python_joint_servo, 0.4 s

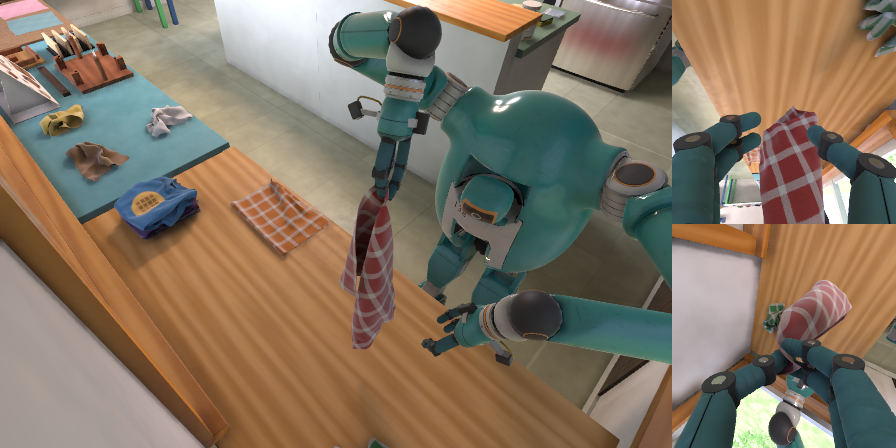R joints 126 51 -69 84 -75 91 45, 484 -42 1310, 41 20 -89, -84 -31 -45, 0, tips 0 -3 141, 12 5 144, -12 6 144. L joints 81 68 -65 105 -72 64 52, 468 122 1024, 8 -50 -86, 100 2 9, 45, tips 0 32 146, 12 -30 147, -12 -31 147. Torso joints 487. Base. Camera 868 252 1761, -46 -49 -74, -72 69 0
right.servo_j([2.195, 0.899, -1.204, 1.468, -1.307, 1.587, 0.781])
right.gripper.move(0.000)
right.move_thumb(0.000, -0.003, 0.141)
right.move_index(0.012, 0.005, 0.144)
right.move_middle(-0.012, 0.006, 0.144)
left.servo_j([1.422, 1.181, -1.130, 1.828, -1.255, 1.121, 0.902])
left.gripper.move(0.045)
left.move_thumb(0.000, 0.032, 0.146)
left.move_index(0.012, -0.030, 0.147)
left.move_middle(-0.012, -0.031, 0.147)
torso.move(0.487)
base.move(0.000, 0.000, 0.000)

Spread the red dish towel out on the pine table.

right.servo_j([2.194, 0.900, -1.199, 1.471, -1.310, 1.587, 0.749])
right.move_thumb(0.000, 0.015, 0.129)
right.move_index(0.012, -0.010, 0.136)
right.move_middle(-0.012, -0.011, 0.136)
left.servo_j([1.415, 1.191, -1.123, 1.832, -1.247, 1.117, 0.894])
left.move_index(0.012, -0.031, 0.147)
left.move_middle(-0.012, -0.030, 0.147)
